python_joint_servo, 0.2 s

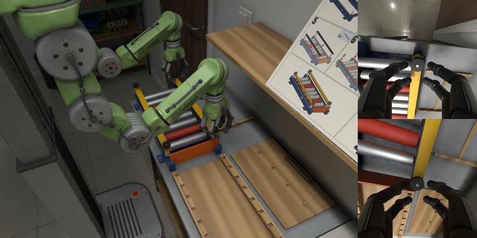R joints -5 0 20 100 110 154 102, 479 -183 110, 9 -7 -99, 96 26 7, 40, tips 18 -28 146, 18 28 146, -18 20 145, -18 -20 145. L joints 5 -7 41 81 69 -153 -114, 478 217 110, 1 -7 -100, 100 8 0, 40, tips 19 28 146, 18 -27 147, -18 -20 145, -18 20 145. Torso joints 786. Base. Camera 118 -758 799, 25 69 -68, 92 -39 -5
right.servo_j([-0.086, 0.009, 0.347, 1.738, 1.921, 2.685, 1.789])
right.gripper.move(0.040)
right.move_thumb(0.018, -0.028, 0.146)
right.move_index(0.018, 0.028, 0.146)
right.move_middle(-0.018, 0.020, 0.145)
right.move_ring(-0.018, -0.020, 0.145)
left.servo_j([0.092, -0.118, 0.712, 1.411, 1.199, -2.670, -1.998])
left.gripper.move(0.040)
left.move_thumb(0.019, 0.028, 0.146)
left.move_index(0.018, -0.027, 0.147)
left.move_middle(-0.018, -0.020, 0.145)
left.move_ring(-0.018, 0.020, 0.145)
torso.move(0.786)
base.move(0.000, 0.000, 0.000)

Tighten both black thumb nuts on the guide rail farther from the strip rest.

right.gripper.move(0.038)
right.move_thumb(0.018, -0.027, 0.147)
right.move_index(0.018, 0.027, 0.147)
right.move_middle(-0.018, 0.026, 0.147)
right.move_ring(-0.018, -0.026, 0.146)
left.servo_j([0.093, -0.118, 0.714, 1.409, 1.200, -2.672, -1.997])
left.gripper.move(0.039)
left.move_index(0.018, -0.028, 0.147)
left.move_middle(-0.018, -0.027, 0.147)
left.move_ring(-0.018, 0.026, 0.146)
